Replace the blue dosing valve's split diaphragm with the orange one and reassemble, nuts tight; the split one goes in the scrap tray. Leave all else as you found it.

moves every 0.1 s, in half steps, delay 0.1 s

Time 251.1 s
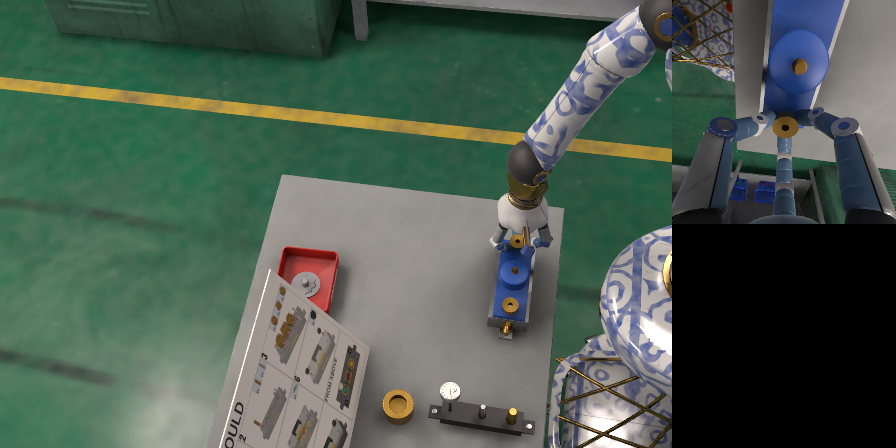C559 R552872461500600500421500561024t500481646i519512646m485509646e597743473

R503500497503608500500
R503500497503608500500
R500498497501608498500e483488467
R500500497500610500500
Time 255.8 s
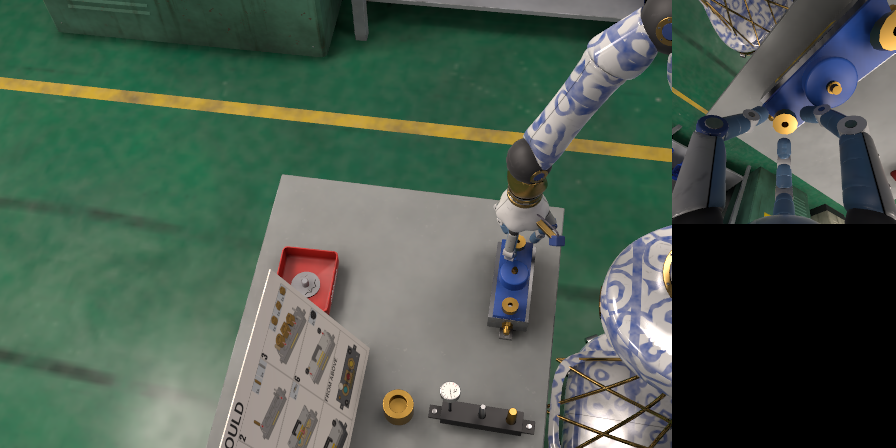C559 R551870461500600500401500483043t500471646i525515647m474515647e597740470

R498500499500388500500e517522538
R497500497500388500500
R498500499499388502500
R500500497497388500500e519526537
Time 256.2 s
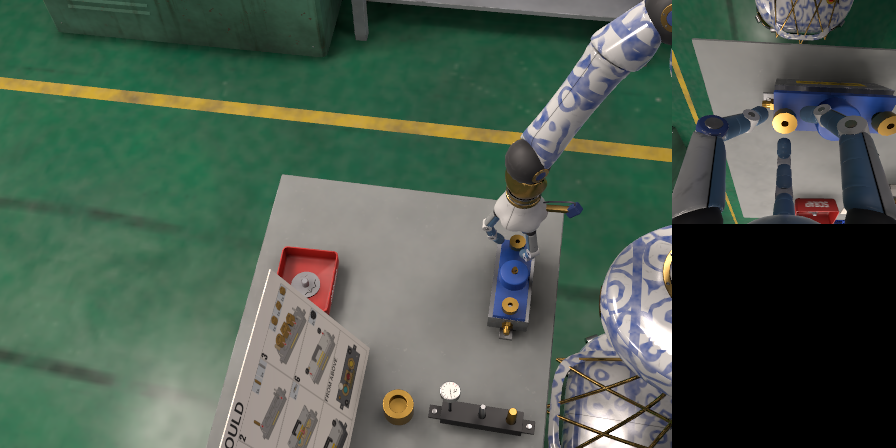C559 R551870461500600500445500416043t500471646i525515647m474515647e600745478

R500500497498388499500
R500500497500388500500e515530534
R501500496500388500500
R501500498499386502500
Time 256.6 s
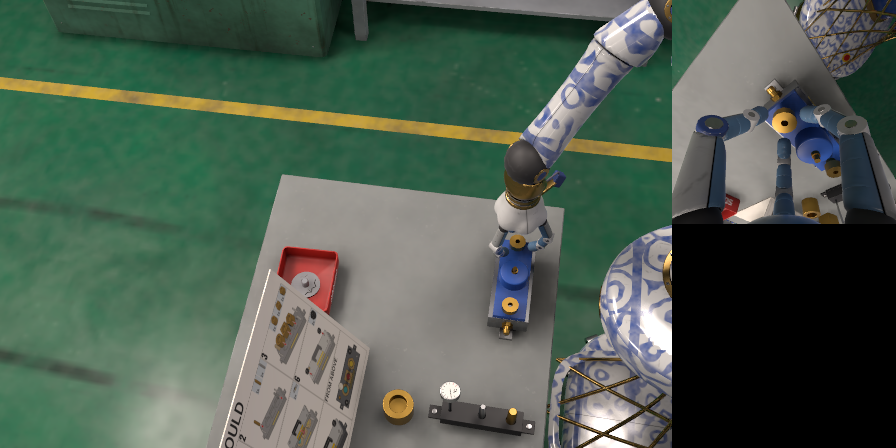C559 R551870460500600500524500403043t500471646i525515647m474515647e604750485

R501500498499388502500e515528529
R501500498500388500500
R503502497500388500500
R503504497500388500500e512530523
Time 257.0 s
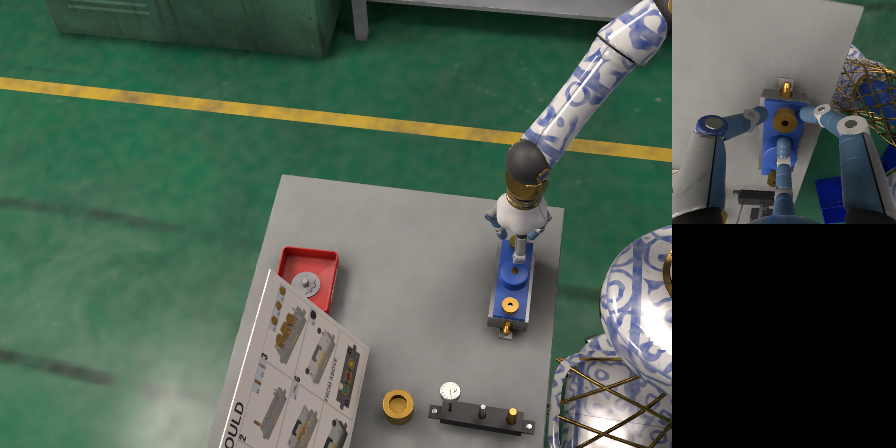C559 R551870460500600500588500452043t500471646i525515647m475514646e607756491

R503502500500392500500e517540530
R502502501499402502500
R502504501499424502500e508526518
R503508500500450500500
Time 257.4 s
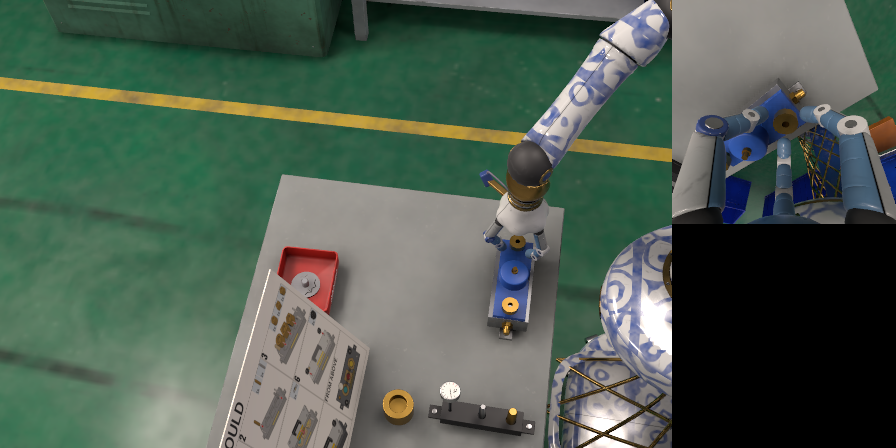C559 R552871460500600500597500524043t500471646i525515647m475515646e609763496

R503506500500474500500
R500502500
hold
hold
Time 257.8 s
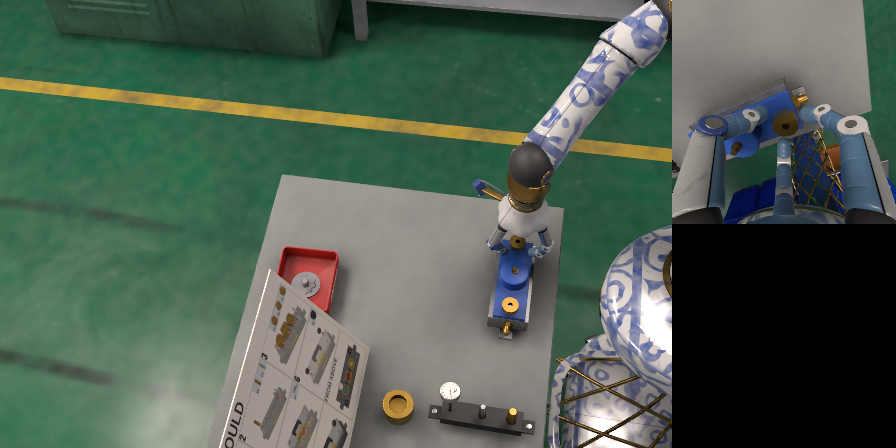C559 R552872460500600500592500540043t500471646i525515647m475515646e610765498

Rt500505500i496498500m504498500
hold
Rt500505500i496498500m504497500
Rt500505500i496497500m504497500
Rt500505500i496497500m504497500
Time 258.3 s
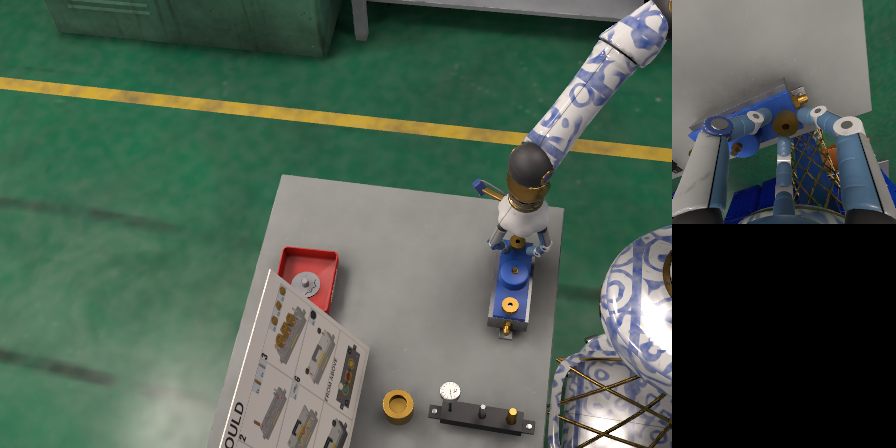C559 R552872460500600500592500540033t500476646i522513647m478512647e610765498

Rt500505500i496497500m504498500
Rt500505500i500500499m504498500
Rt500499500m504498500
Rm504498500
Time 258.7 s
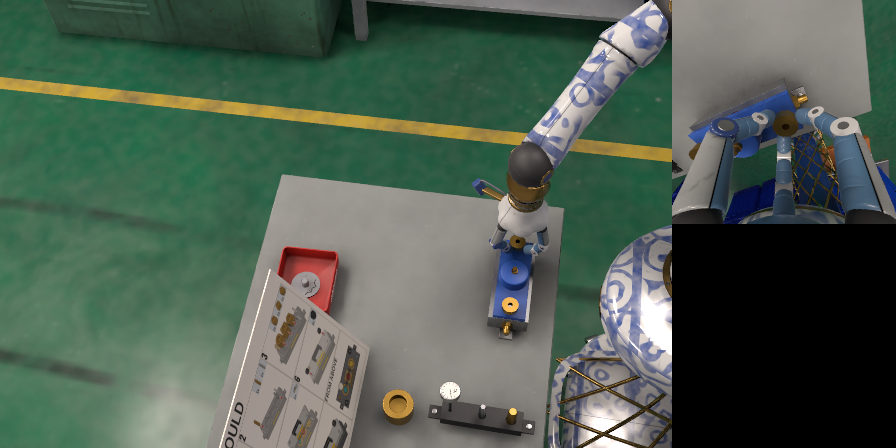C559 R552872460500600500592500540026t500480647i520512647m483510647e610765497

Rt500502499m501500500
Rt500506498i495497498m504498497
Rt500508498i493496498m506497497
R500500500500512500500i492496497m507496496
R500500500500534500500t500507497i492495497
R499502502501560498500e494494495
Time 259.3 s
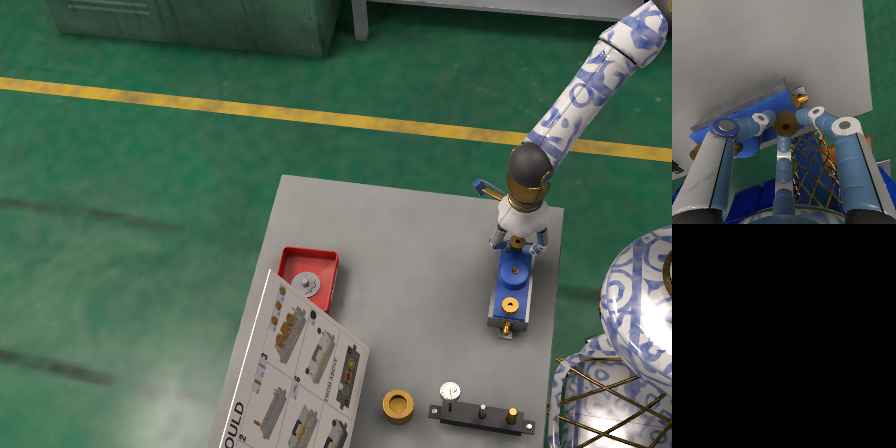C559 R552872460500600500593500537024t500481647i520512646m485509646e610765497

R499502502501586498500t500507497m507495497
R499500502500604500500t500508497i490495496m508495496
R499500502500610500500t500509497i489495496m509494496e490478484
R499500502500610500500t500510496m510494495
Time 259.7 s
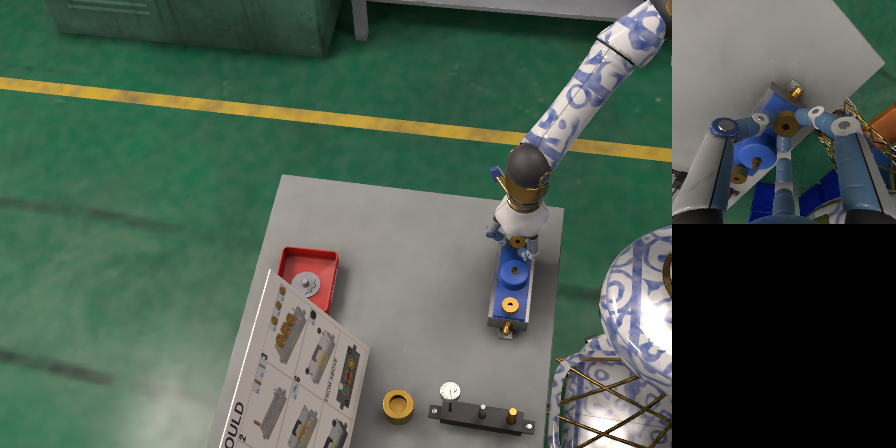C559 R551872460500600500598500480023t500481647i520511646m485509646e608762495

R499500502500608500500e489480482
R499502502500608500500m510495495
R500502503500610500500
R502500501501610498500e487476478
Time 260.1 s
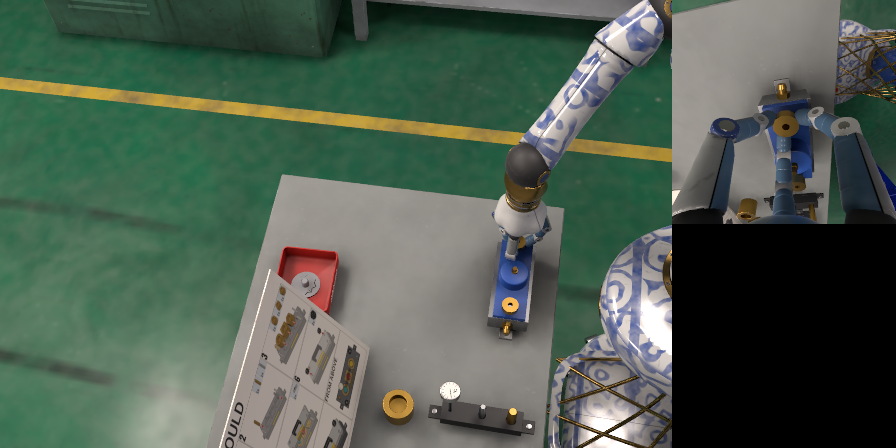C559 R551872460500600500555500416023t500482647i519511646m485509646e606757491

R502500501501610498500
R502502501500610500500
R502500501500608500500e488476474
R502500501500608500500
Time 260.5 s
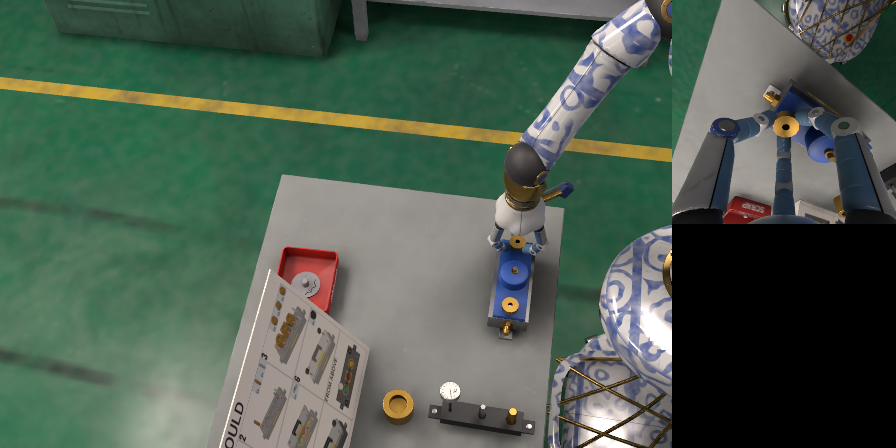C559 R551872461500600500477500403023t500482647i519511646m485509646e603752486

R503502500500608500500
R503502500500610500500e485478471
R503500500500610500500
R501500498500608500500
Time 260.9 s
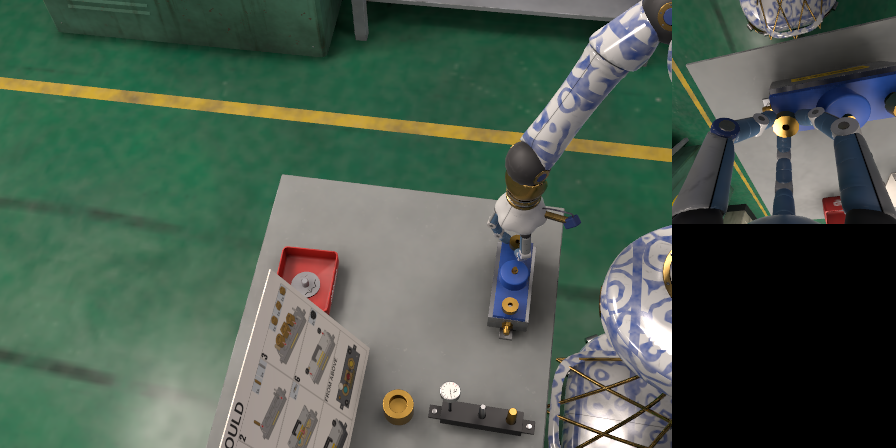C559 R551872461500600500415500448023t500482647i519512646m485509646e600746480

R501502498501608498500e483482467
R501502498501608498500i489494495m510495496
R501500498500610500500
R501500498502610501500
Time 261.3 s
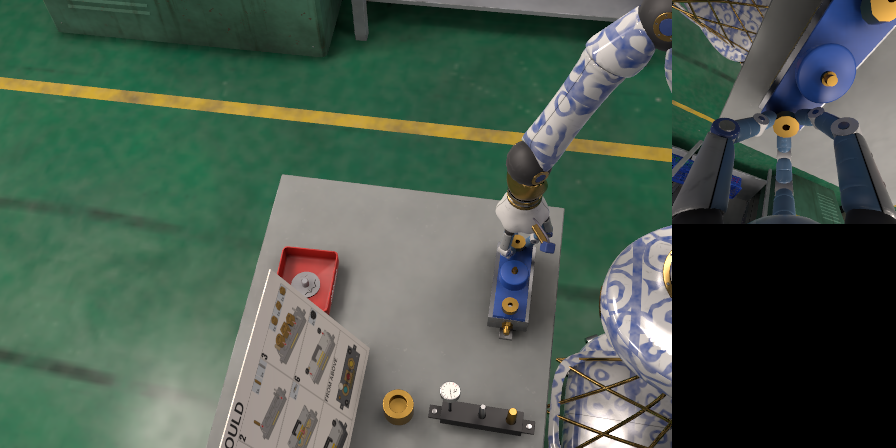C559 R552872461500600500403500524023t500482647i519512646m485509646e596742472

R501502498503608500500e480486467
R500502497501608498500
R500502497500608500500
R500502497500610500500
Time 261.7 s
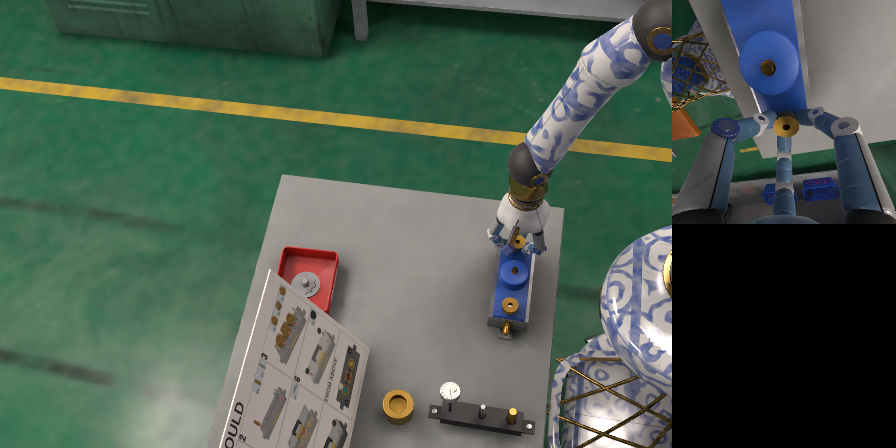C559 R552872461500600500450500587023t500482647i519512646m485509646e593739465

R500500497501610498500
R500500497501608498500
R498502499503608500500e483494470
R498502499503608500500
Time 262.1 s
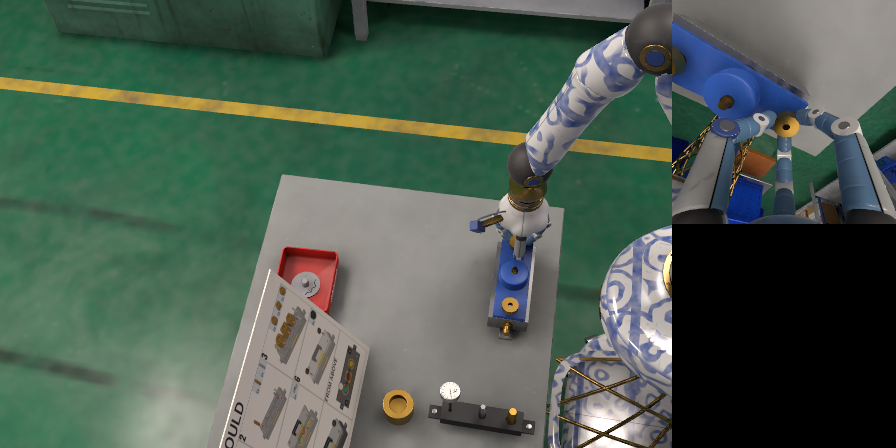C559 R552872460500600500527500596023t500482647i519512646m485509646e589737457

R498502499501610498500
R498502499500608500500
R498502499503608500500
R500502500501598498500e478498461
